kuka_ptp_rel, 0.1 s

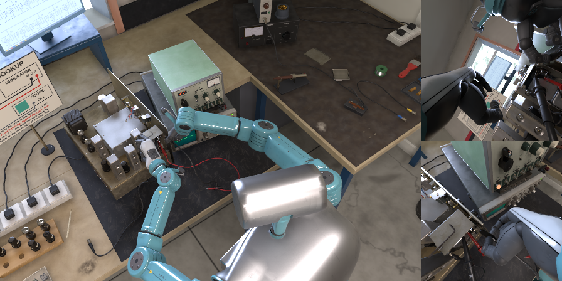R joints 82 17 -65 63 54 -87 133, 663 -117 198, 33 59 -74, 17 -80 -57, 0, tips 20 34 106, 19 54 108, 7 45 63. L joints 65 10 -65 83 -21 -57 55, 682 10 264, 79 10 -60, -60 32 -74, 13, tips 17 -27 107, 18 -67 107, 6 -44 74. Torso joints 362. Base. Camera -128 361 1389, 45 -40 -80, -71 -70 -5

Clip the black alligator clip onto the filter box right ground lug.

R: PTP_REL {A1 0.49, A2 0.98, A3 -1.73, A4 1.58, A5 0.42, A6 1.51, A7 0.94}
R: GRIP(0.0)
L: PTP_REL {A1 0.14, A2 0.01, A3 0.05, A4 0.13, A5 0.17, A6 -0.12, A7 -0.16}
L: GRIP(13.4)
SET_torso({t1 -1.3})
